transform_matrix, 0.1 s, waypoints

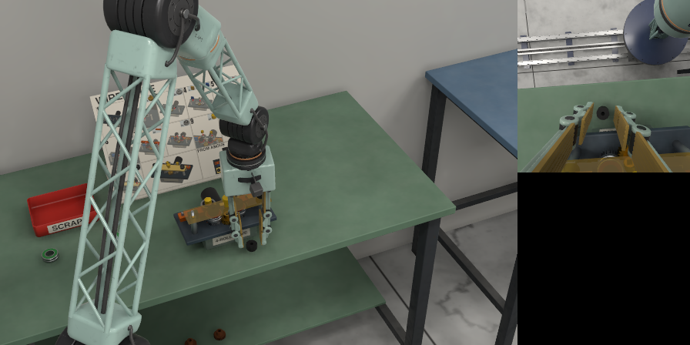R 391 -422 56, 0 0 -100, 21 98 0, 44. Base. Camera -893 1 1298, 75 -26 -61, -36 -93 -4
matrix: -0.979 0.205 -0.001 0.391 0.205 0.979 -0.004 -0.422 0.000 -0.004 -1.000 0.056; gripper: 0.044
base: 0.000 0.000 0.000

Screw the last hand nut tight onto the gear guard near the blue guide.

matrix: -0.977 0.215 -0.002 0.392 0.215 0.977 0.001 -0.423 0.002 0.001 -1.000 0.036; gripper: 0.038
